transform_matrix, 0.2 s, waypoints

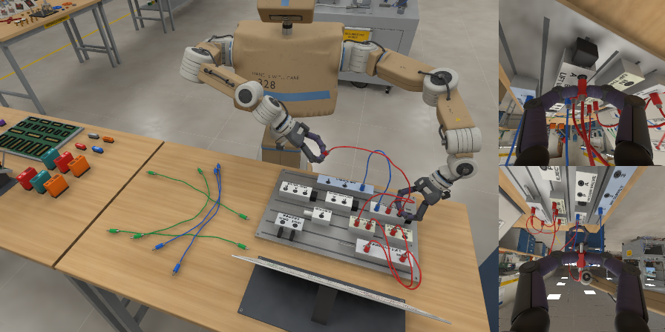R 424 169 232, 7 79 -61, -100 9 0, 7, tips 0 -12 129, 0 11 129. L 472 428 60, 14 -50 -85, 95 30 -2, 7, tips 0 13 129, 0 -11 130. Base. Camera 1178 94 871, -72 -16 -68, -18 98 -4
right matrix: -0.051 -0.996 0.069 0.424 -0.606 0.086 0.791 0.169 -0.794 -0.001 -0.608 0.232; gripper: 0.007; thumb: 0.000 -0.012 0.129; index: 0.000 0.011 0.129
left matrix: -0.265 0.955 0.136 0.472 0.811 0.297 -0.503 0.428 -0.521 -0.023 -0.853 0.060; gripper: 0.007; thumb: 0.000 0.013 0.129; index: 0.000 -0.011 0.130
base: 0.000 0.000 0.000

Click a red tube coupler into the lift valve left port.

right matrix: -0.053 -0.996 0.068 0.425 -0.606 0.087 0.791 0.170 -0.794 0.000 -0.608 0.232; gripper: 0.000; thumb: 0.000 0.001 0.120; index: 0.000 -0.012 0.111
left matrix: -0.265 0.954 0.138 0.472 0.811 0.298 -0.504 0.428 -0.522 -0.022 -0.853 0.059; gripper: 0.000; thumb: 0.000 -0.002 0.120; index: 0.000 0.013 0.113
